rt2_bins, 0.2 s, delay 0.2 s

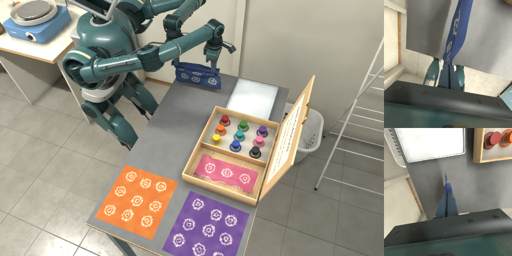R 507 92 187, -1 0 -100, 8 -100 0, 2. L 327 76 190, -1 0 -100, 8 -100 0, 2. Base. Camera 830 -899 1091, -26 55 -79, 93 36 -5

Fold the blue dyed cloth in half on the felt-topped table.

0 128 130 143 128 128 128 244 129 130 143 128 128 128 251 128 128 128
